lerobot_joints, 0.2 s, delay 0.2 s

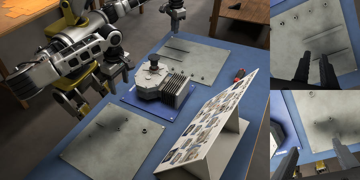R joints 121 50 -96 111 -66 99 68, 379 -196 1022, 2 -1 -100, -10 -99 0, 64. L joints 109 61 -85 104 -75 109 -82, 404 291 1014, 0 0 -100, -78 62 0, 18. Torso joints 316. Base. Camera 770 -687 1577, -40 61 -68, 87 49 -7
{"right_j1.pos": 120.9, "right_j2.pos": 50.0, "right_j3.pos": -95.6, "right_j4.pos": 111.3, "right_j5.pos": -66.2, "right_j6.pos": 99.3, "right_j7.pos": 68.2, "right_grip.pos": 59, "left_j1.pos": 109.0, "left_j2.pos": 60.9, "left_j3.pos": -84.7, "left_j4.pos": 104.0, "left_j5.pos": -75.0, "left_j6.pos": 108.9, "left_j7.pos": -82.5, "left_grip.pos": 17, "t1.pos": 316.3, "forward.pos": 0.0, "left.pos": 0.0, "turn_left.pos": 0.0}

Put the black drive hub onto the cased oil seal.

{"right_j1.pos": 118.9, "right_j2.pos": 57.1, "right_j3.pos": -94.5, "right_j4.pos": 112.3, "right_j5.pos": -67.9, "right_j6.pos": 102.9, "right_j7.pos": 49.0, "right_grip.pos": 59, "left_j1.pos": 109.0, "left_j2.pos": 60.9, "left_j3.pos": -84.7, "left_j4.pos": 104.1, "left_j5.pos": -75.0, "left_j6.pos": 108.9, "left_j7.pos": -82.5, "left_grip.pos": 17, "t1.pos": 316.2, "forward.pos": 0.2, "left.pos": 0.0, "turn_left.pos": 0.0}
